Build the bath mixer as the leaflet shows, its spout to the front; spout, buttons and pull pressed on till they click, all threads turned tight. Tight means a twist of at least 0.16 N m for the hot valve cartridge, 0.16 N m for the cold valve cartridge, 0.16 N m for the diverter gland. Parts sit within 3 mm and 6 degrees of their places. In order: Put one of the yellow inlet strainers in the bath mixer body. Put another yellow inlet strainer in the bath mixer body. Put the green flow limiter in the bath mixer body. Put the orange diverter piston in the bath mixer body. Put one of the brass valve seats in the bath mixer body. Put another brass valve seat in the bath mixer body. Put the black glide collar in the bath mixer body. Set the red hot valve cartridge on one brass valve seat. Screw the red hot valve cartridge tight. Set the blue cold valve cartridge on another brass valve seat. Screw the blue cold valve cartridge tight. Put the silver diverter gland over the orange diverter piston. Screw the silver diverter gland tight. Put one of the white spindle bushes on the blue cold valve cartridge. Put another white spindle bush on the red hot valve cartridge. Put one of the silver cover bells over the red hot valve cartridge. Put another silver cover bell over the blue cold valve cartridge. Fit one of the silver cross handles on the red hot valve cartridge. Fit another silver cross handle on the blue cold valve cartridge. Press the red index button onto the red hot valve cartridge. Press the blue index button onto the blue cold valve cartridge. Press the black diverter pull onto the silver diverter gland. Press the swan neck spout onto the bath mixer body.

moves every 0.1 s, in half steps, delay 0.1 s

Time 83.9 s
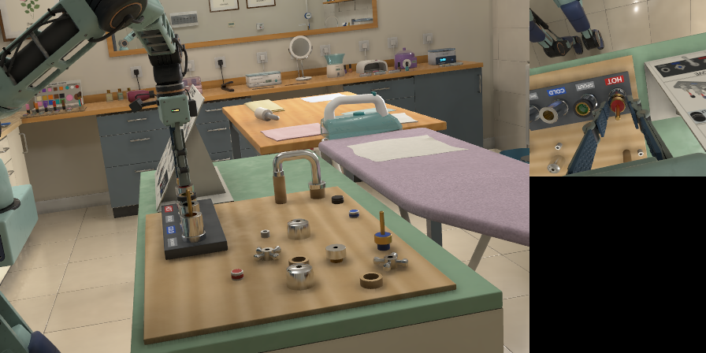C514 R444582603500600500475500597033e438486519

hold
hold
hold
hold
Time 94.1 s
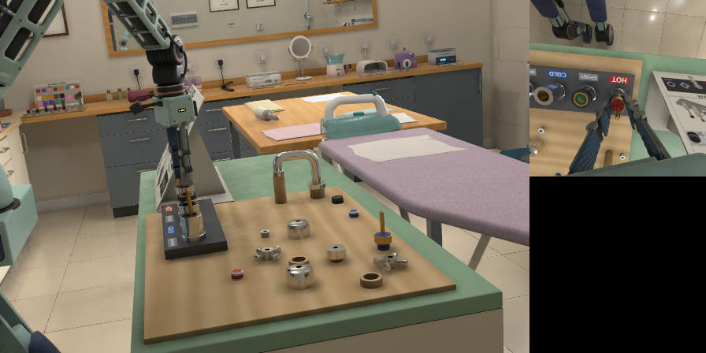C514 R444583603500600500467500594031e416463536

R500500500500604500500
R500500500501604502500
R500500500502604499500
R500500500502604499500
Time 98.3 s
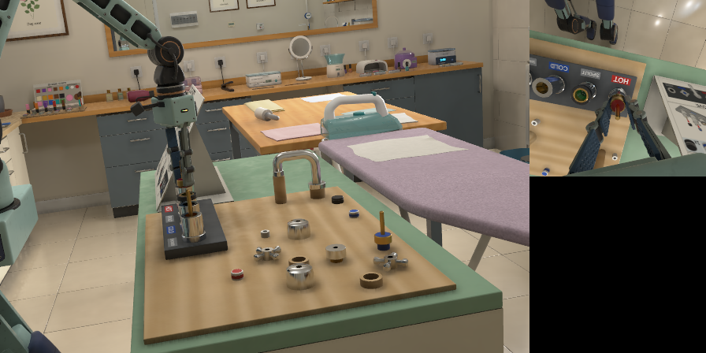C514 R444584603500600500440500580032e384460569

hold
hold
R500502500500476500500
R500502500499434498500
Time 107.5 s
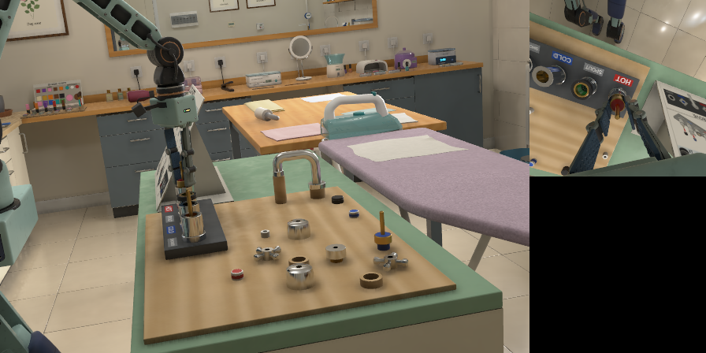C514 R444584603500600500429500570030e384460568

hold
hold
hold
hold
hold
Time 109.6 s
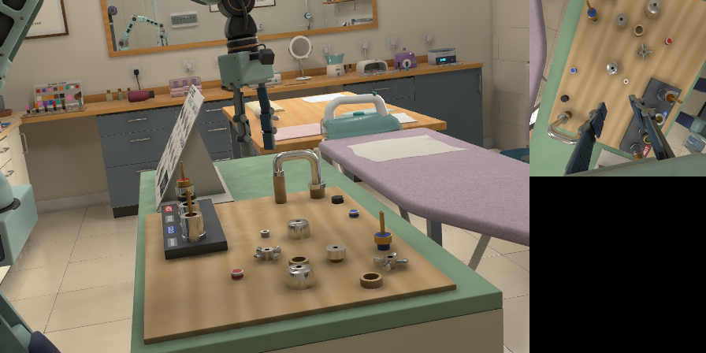C514 R494563560505600496443500418052e410462547

R582522429497426495500
R580524430499428494500
R582526429500428496500
R582526429500428496500
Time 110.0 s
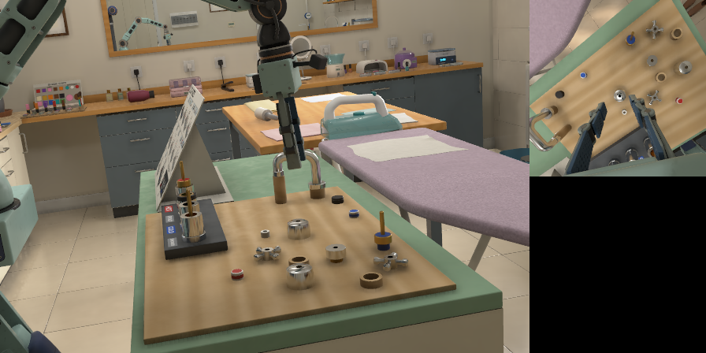C514 R512568545509600499494500400052e423469538

R581530432500428496500
R581530432500428496500
R579532433502428495500
R576534435502430495500
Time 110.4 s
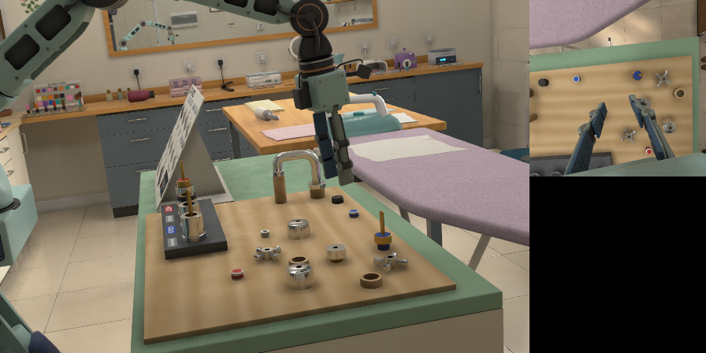C514 R530574530510599506546500411052e437484525

R565532443501444497500
R550528458501462497500
R534520474501482497500
R519512485
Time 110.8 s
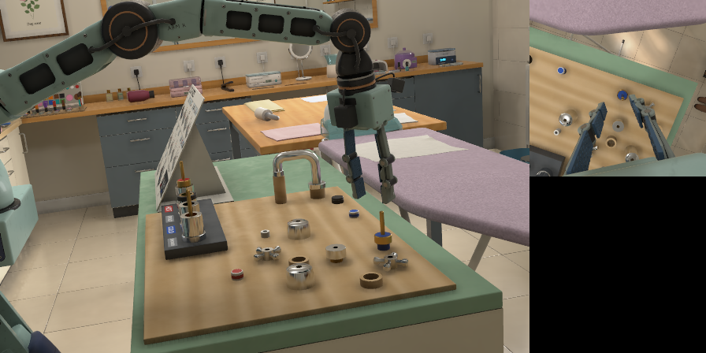C514 R541580520509599510570501429052e447503517

R510506494499500498500
hold
R500500500
hold
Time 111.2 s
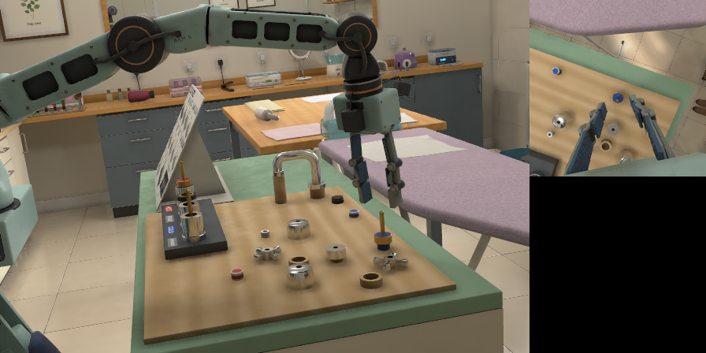C514 R542581520509599510571500429052e448506517

R500500500
hold
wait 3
R501520502
R502540503
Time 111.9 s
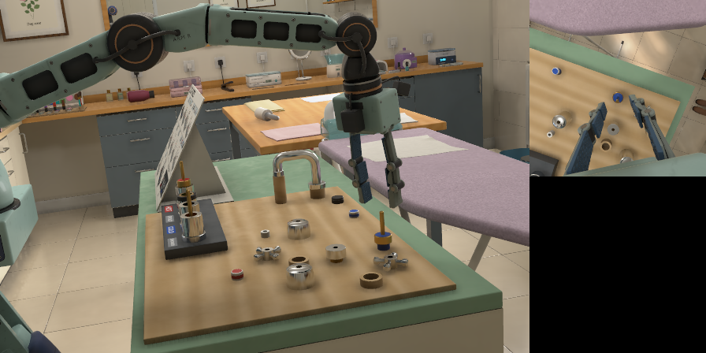C514 R542581520510599510570500429052e448506517

R502550503
R501548502
R500548500
R500550500
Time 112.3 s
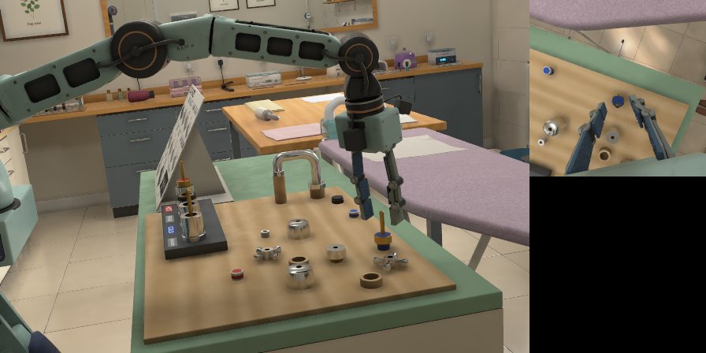C514 R542592520509599510570500429052e449509517

R500538500
R502522499
R500510500
hold
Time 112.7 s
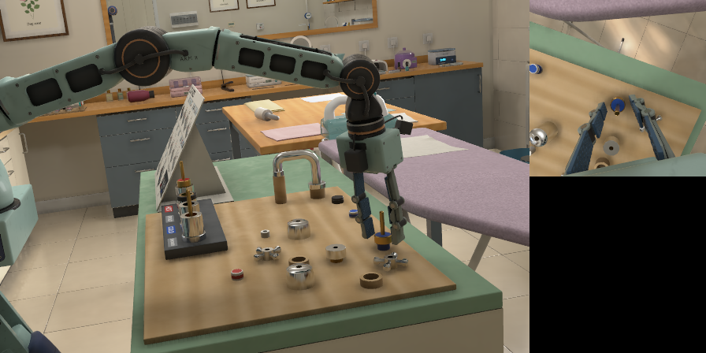C514 R542599520509599510570500429052e450512517

hold
R500498500500500500470
hold
hold
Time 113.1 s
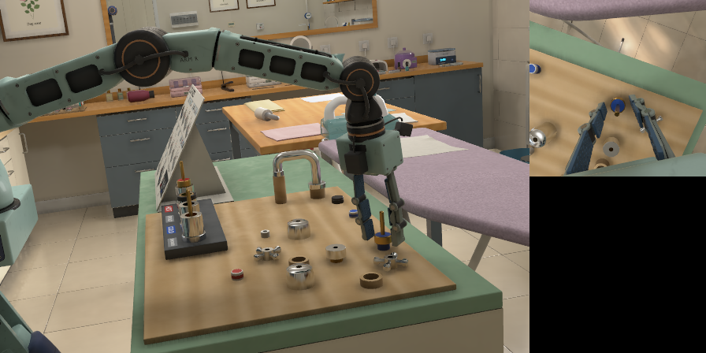C514 R542599520510599510570500429048e450511517

hold
hold
hold
hold
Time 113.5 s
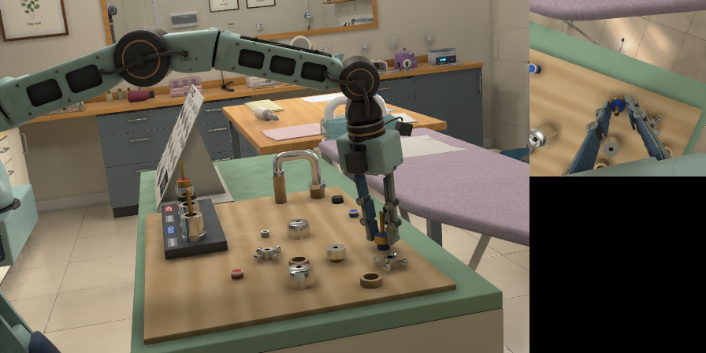C514 R542599520510599510570500429031e450512517

hold
R487488505500494500500
R469476515500484500500
R442466528500462500500
R419466540500442500500
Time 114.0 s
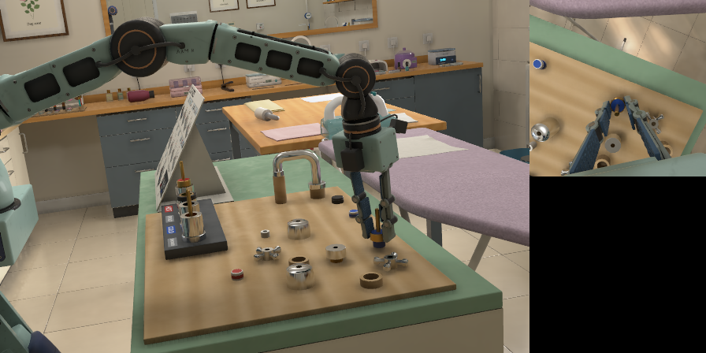C514 R538596522509599511576500436031e446500517

R410468544500432500500e454406503
R408472545499430503500e455424502
R408476545499430503500
R408476545499432503500
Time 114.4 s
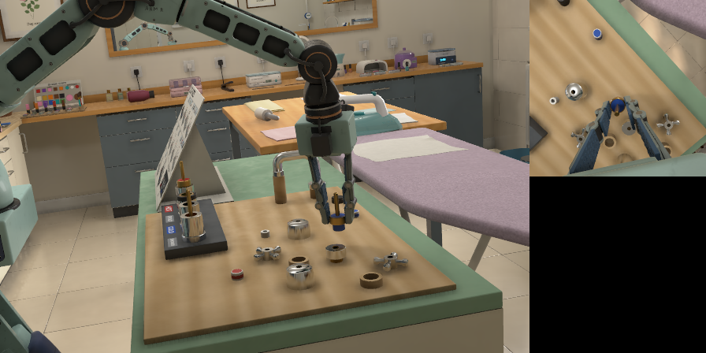C514 R519589532504599513598499481031e435481517

R408474545500432504500
R406476546500430504500
R410478544499432503500
R408478545499432503500
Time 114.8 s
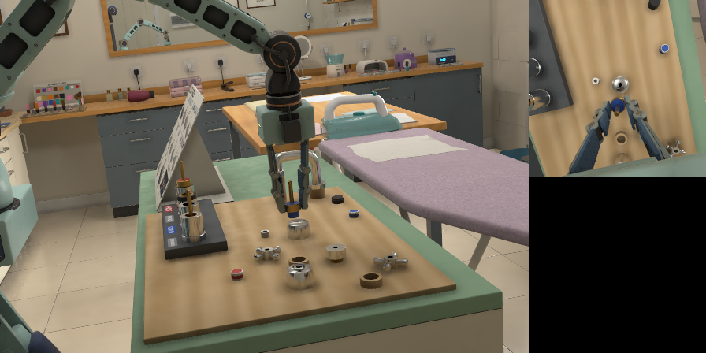C514 R499584541497599513595499531031e425470516

R406478546499430503500
R410480544499432503500
R409482546501432502500
R407482547501430502500
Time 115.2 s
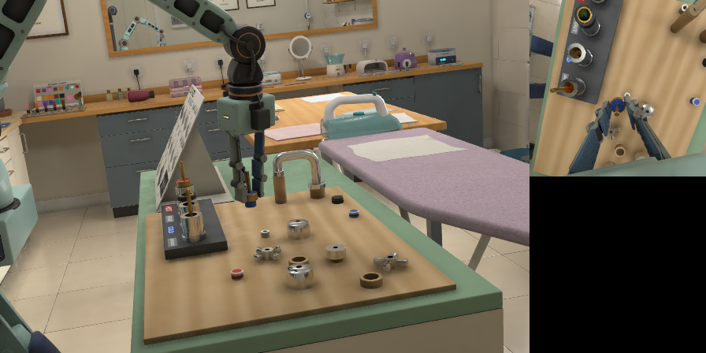C514 R479580551491599509567500574031e415462518

R409484546499432503500
R413488544499434503500
R423494538501446502500
R439498530501460502500
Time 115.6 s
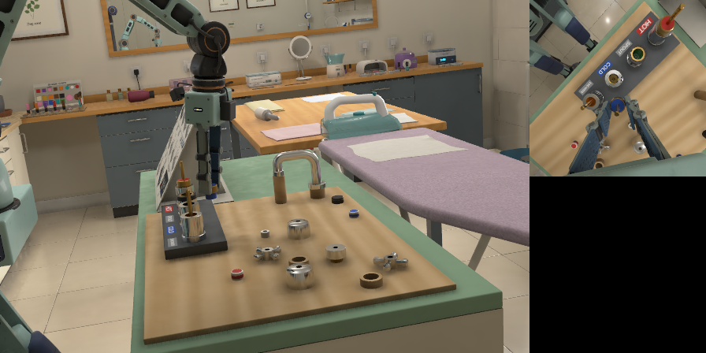C514 R459577560487599503522500597031e407456520

R461504520501478502500
R479508512
hold
hold
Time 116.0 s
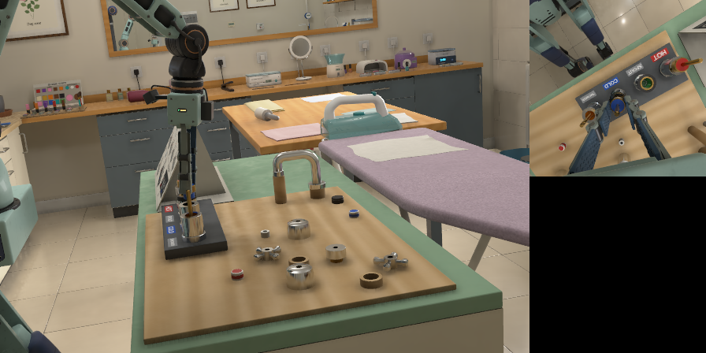C514 R451578564487599501509500600031e405455521

R500500500
hold
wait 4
R499506498
R499512498
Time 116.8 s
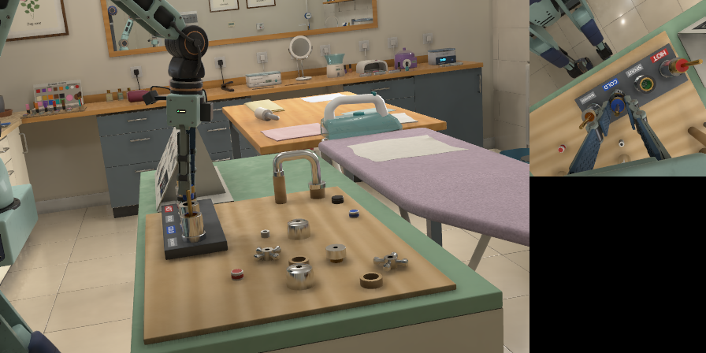C514 R451578564486599501509500600031e405455521

R499514498
R499512498
R500510500
R500510500
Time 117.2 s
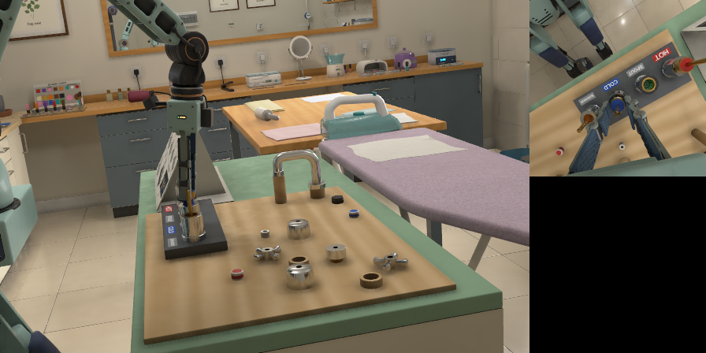C514 R451581564486599501509500600031e407456521

R500510500
R500508500
R500504500
hold
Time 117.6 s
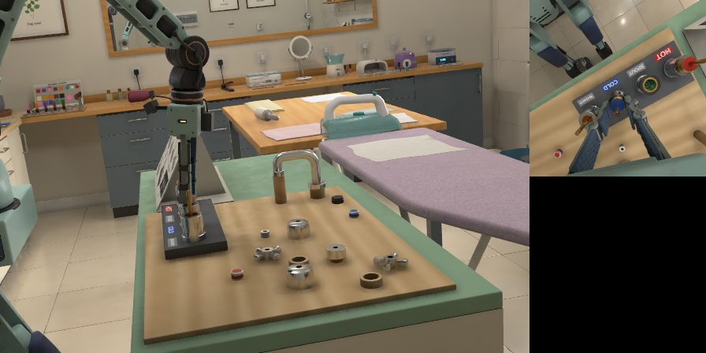C514 R451583564486599501509500600031e408457521

hold
R500504500500500500510
R500504500500500500509
R500502500
hold
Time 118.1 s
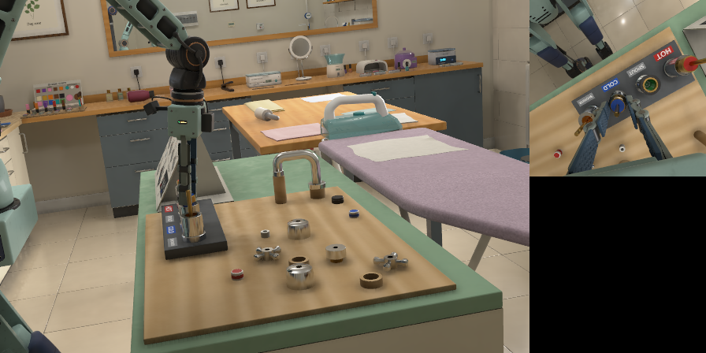C514 R451583564486599501509500600040e408457521

hold
hold
R498498501498500485500
R497496502496500472500
R494494501497500479500
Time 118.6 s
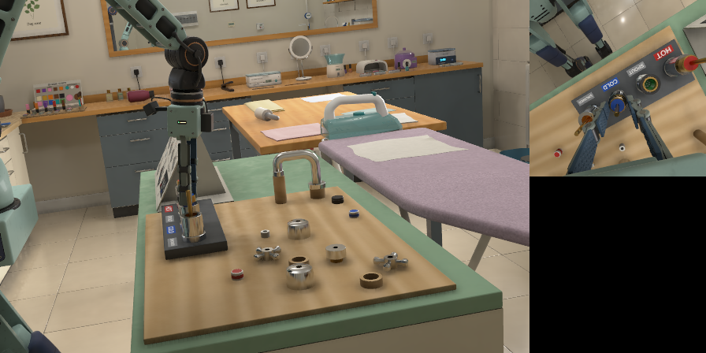C514 R451583564493600501509500600040e403454523

R498498501500500491500
hold
R500500500
R499500498500500500481
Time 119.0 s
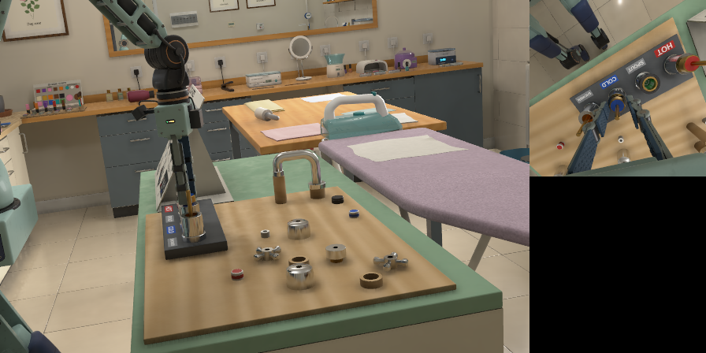C514 R451583564500600500509500600040e400453524

hold
R500500500
hold
hold
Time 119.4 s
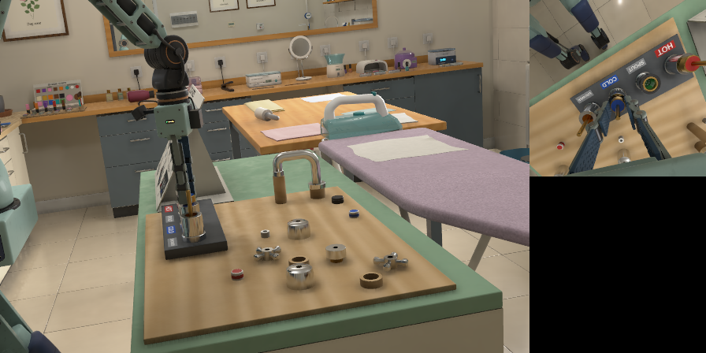C514 R451583564500600500509500600031e400453524

hold
hold
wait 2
R500502500500508500500
R500502500500544500500
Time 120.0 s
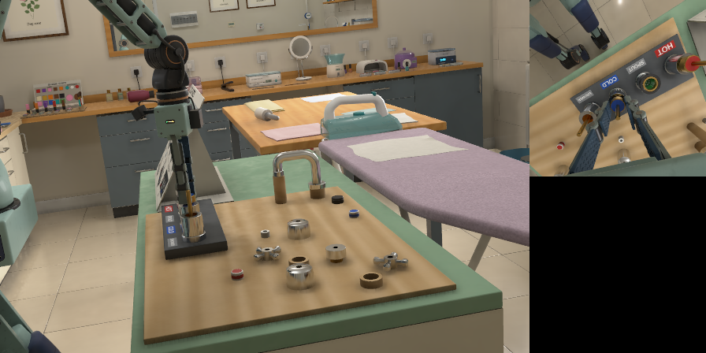C514 R451583564500600500510500600031e400453524

R500502500500582500500
R500502500501600502500
R500502500501604502500
R500502500500606500500
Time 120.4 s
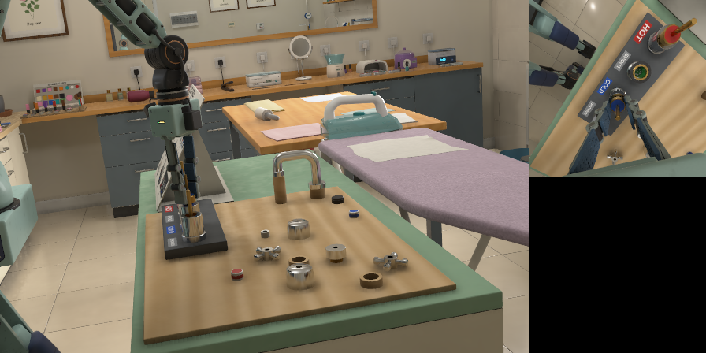C514 R451583564500600500564500576031e399452527

R500502500500604500500
R500502500500604500500
R500502500500604500500
R500502500500604500500
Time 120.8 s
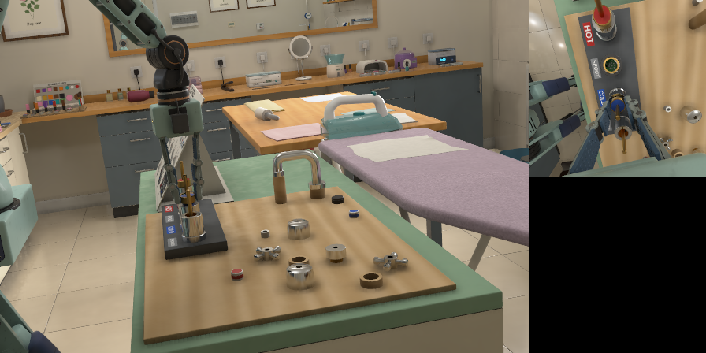C514 R451583564500600500600500508031e397452531

R500502500502604499500
R500502500502606499500
R500502500500606500500
R500502500500604500500
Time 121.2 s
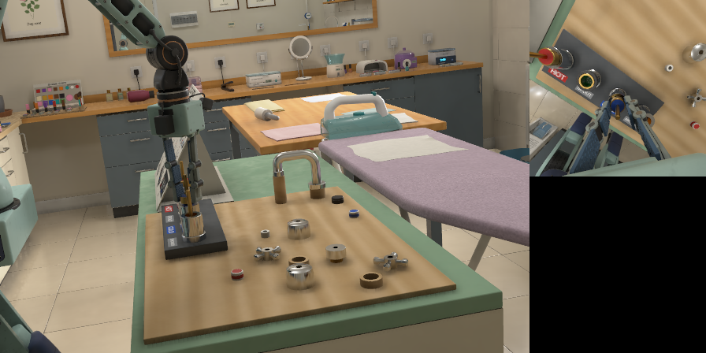C514 R451583564500600500577500436031e395451534

R500502500500604500500
R500502500500604500500
R500502500502606499500
R500502500502606499500
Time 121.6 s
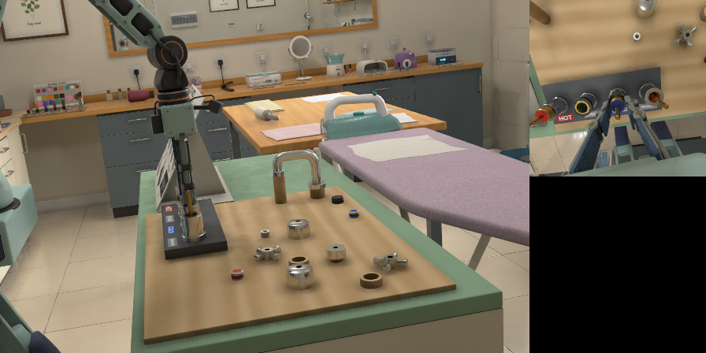C514 R451583564500600500508500400031e394451538

R500502500503604501500
R500502500503604501500
R500502500502604499500
R500502500502604499500
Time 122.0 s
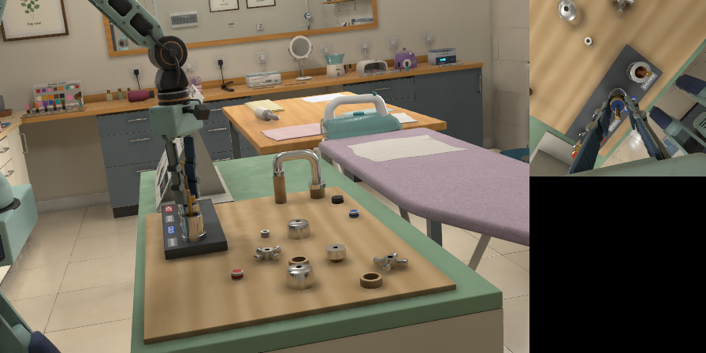C514 R451583564500600500436500423031e393451541

R500502500502604499500
R500502500502604499500
R500502500502606499500
R500502500502606499500
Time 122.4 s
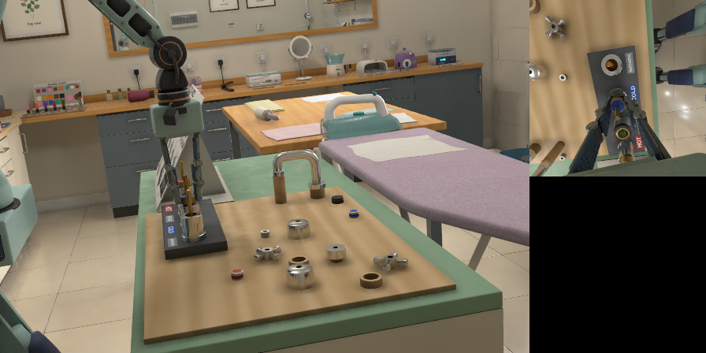C514 R451583564500600500400500491031e391452544

R500502500500604500500
R501502502500604500500
R501502502500606500500
R500502500500604500500
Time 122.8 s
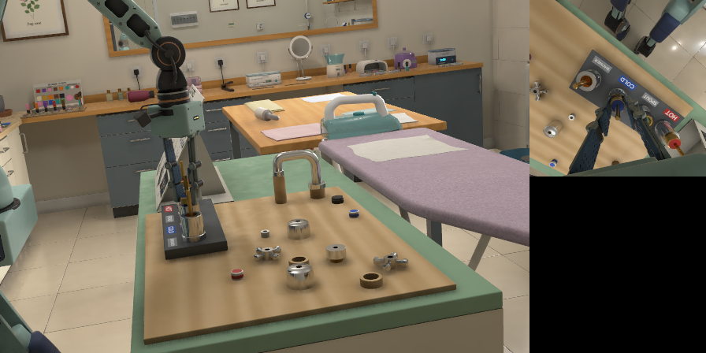C514 R451583564500600500424500565031e390452548

R500502500500596500500e486506533
R500502500500562500500
hold
R500502500500502500500
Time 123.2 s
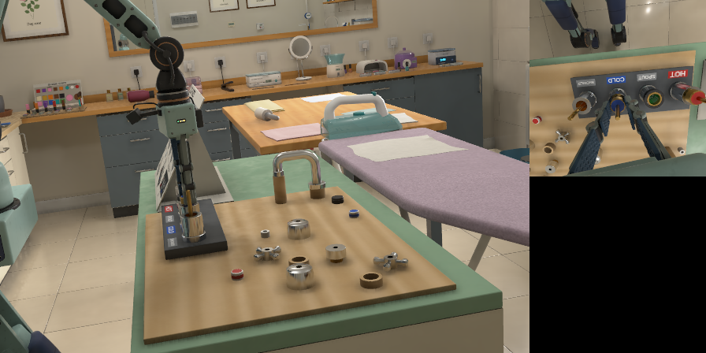C514 R451583564500600500469500595031e388453552

hold
R500502500500500500511
hold
hold
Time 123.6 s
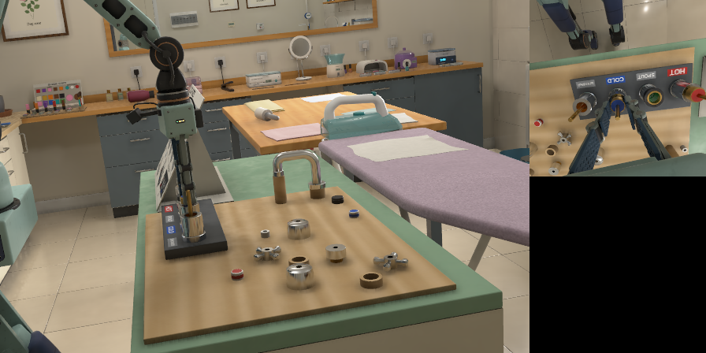C514 R451583564500600500470500595039e388453552

R500500500
R500498500500492500500
R500500500500456500500
R500500500500418500500
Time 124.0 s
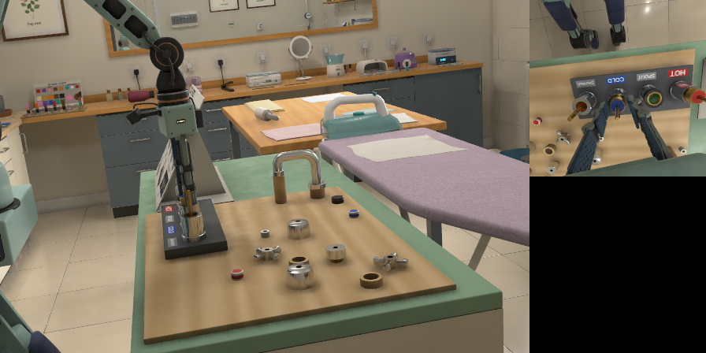C514 R451583564500600500457500590042e388453551

R500500500500398500500
R500500500500394500500
R500500500499396498500
R501500502499396498500
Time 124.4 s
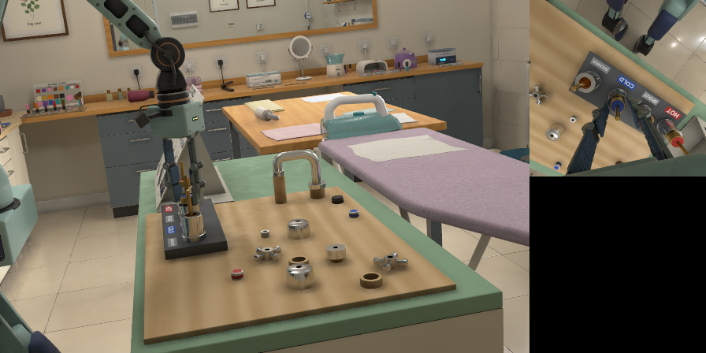C514 R451584564500600500406500534042e390452547

R500500500500398500500
R500500500498396501500
R500500500498394501500
R500498500500396500500
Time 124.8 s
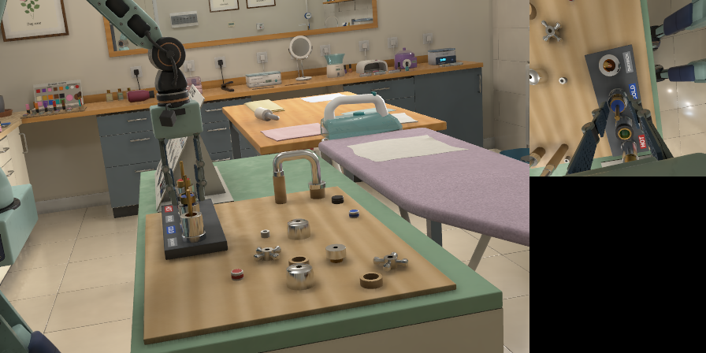C514 R451584564500600500409500458042e392452543

R500500500500396500500
R500500500500394500500
R500500500498394501500
R500500500498396501500
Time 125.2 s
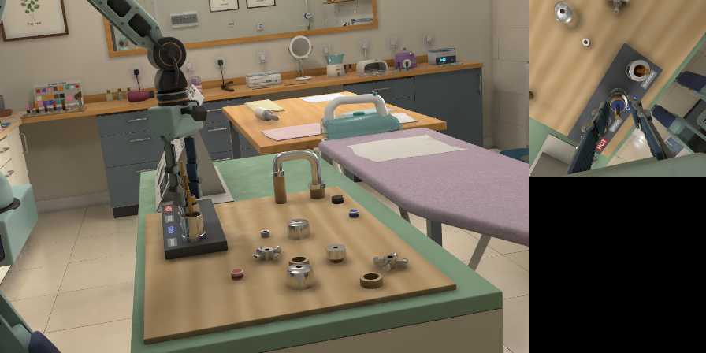C514 R451583564500600500465500406042e393451540

R500500500500396500500
R500500500500396500500
R500500500500394500500
R500502500498396501500
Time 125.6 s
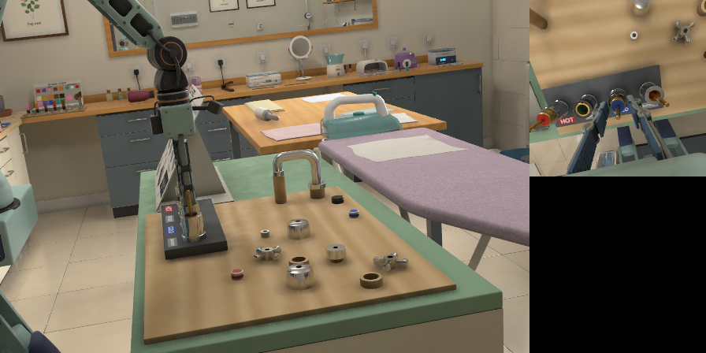C514 R451583564500600500542500409042e394451537

R500502500498396501500
R500500500500396500500
R500498500500394500500
R500500500500396500500
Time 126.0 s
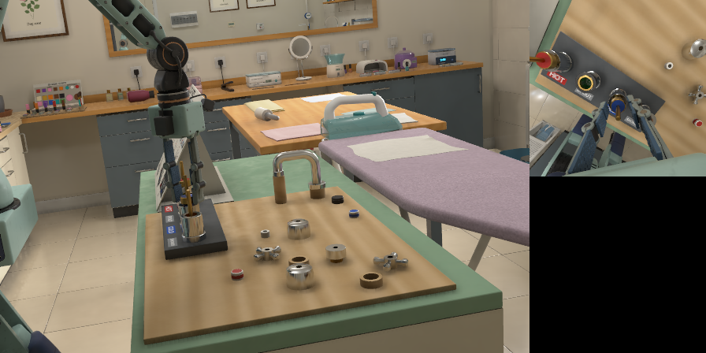C514 R451583564500600500594500465042e396452534

R500500500500396500500
R500500500500396500500
R500500500500396500500
R500500500499394498500
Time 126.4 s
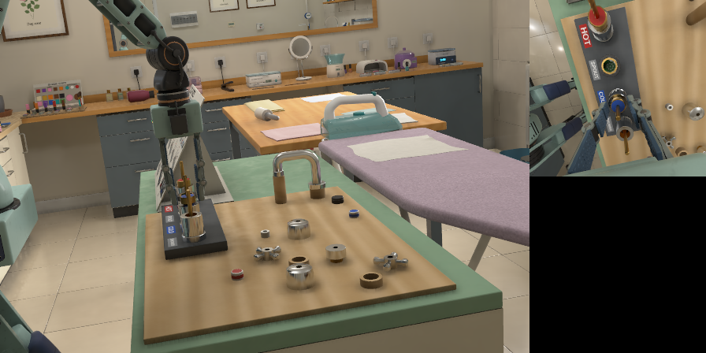C514 R451583564500600500591500541042e398452530

R500500500499394498500
R500500500500394500500
R500502500498398501500
R500502500500398500500
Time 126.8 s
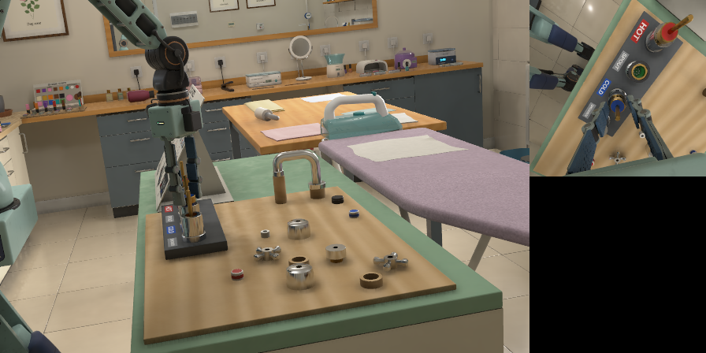C514 R451583564500600500535500594042e400452526

R500500500500394500500e506502485
R499500498500394500500
R498500501500396500500
R500500500500404500500e521510461
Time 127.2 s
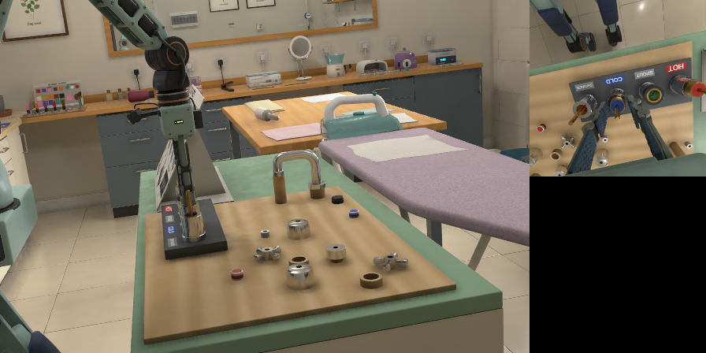C514 R451583564500600500459500591042e402453522

R502500499500438500500
R502500499
hold
R498500501500500500479
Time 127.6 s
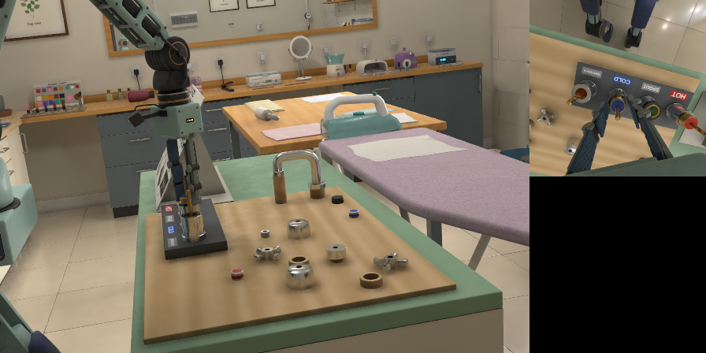C514 R451583564500600500436500576042e404454518

R500500500
hold
hold
hold
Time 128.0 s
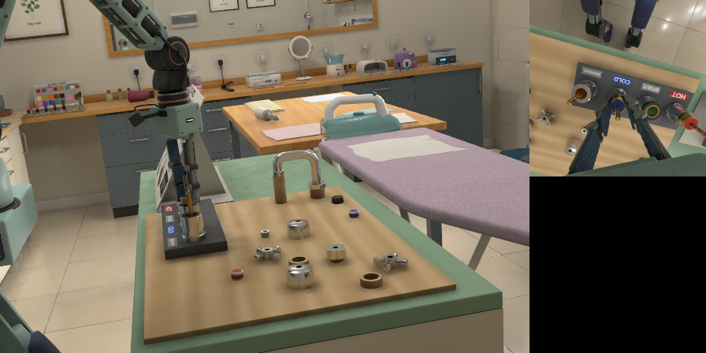C514 R451583564500600500435500576031e404454518

hold
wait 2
R500500500500544500500e502502495
R500500500500588500500
R500500500500604500500
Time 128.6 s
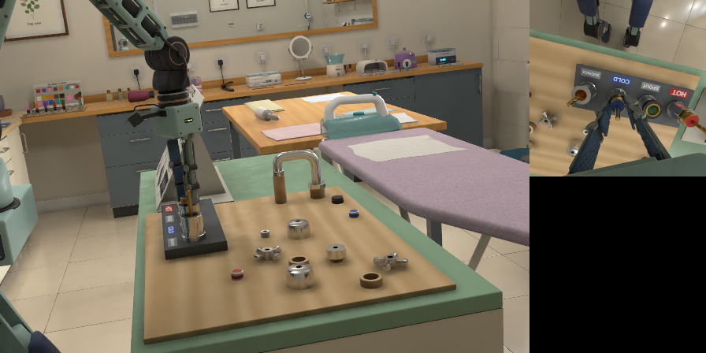C514 R451583564500600500454500589031e404454519

R500500500500604500500
R500500500500604500500
R500500500500604500500
R500500500502604499500
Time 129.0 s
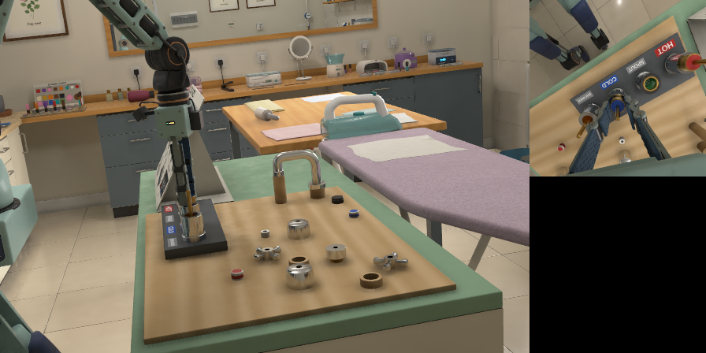C514 R451584564500600500530500595031e401453524

R500500500502606499500
R500500500502606499500
R500500500502604499500
R500500500502606499500
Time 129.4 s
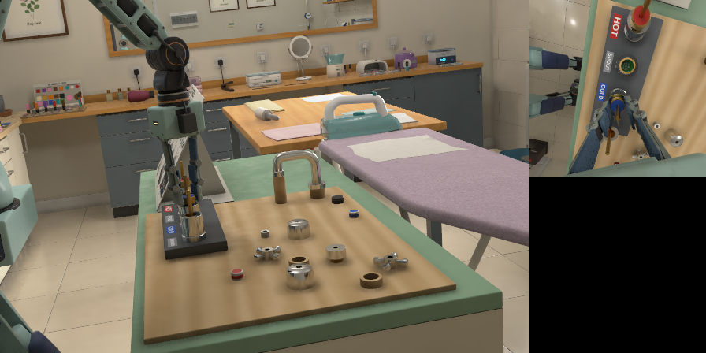C514 R451584564500600500589500546031e399452528

R500500500502604499500
R500500500500604500500
R500500500500606500500
R500500500500604500500
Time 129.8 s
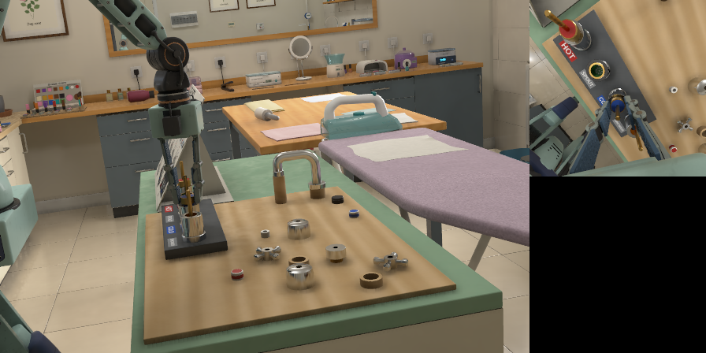C514 R451584564500600500595500470031e397452532

R500500500500604500500
R500500500500604500500
R500500500502606499500
R500500500502604499500
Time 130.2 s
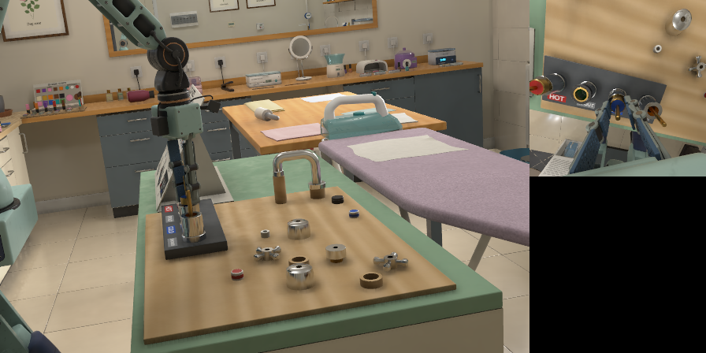C514 R451584564500600500547500412031e396452535

R500500500500606500500
R500500500501606502500
R500500500502606499500
R500500500502604499500
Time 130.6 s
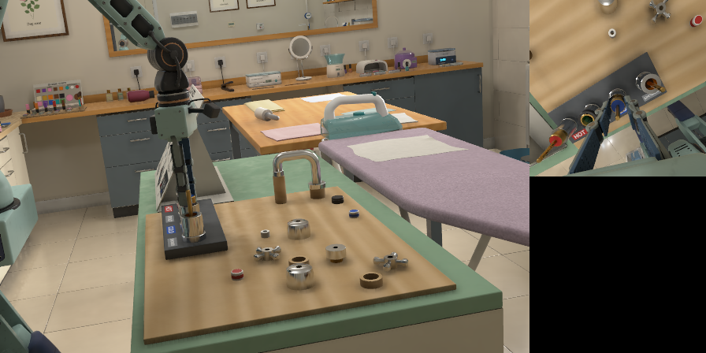C514 R451584564500600500470500404031e394451539

R500500500502604499500
R500498500502606499500
R500498500502604499500
R500498500502606499500
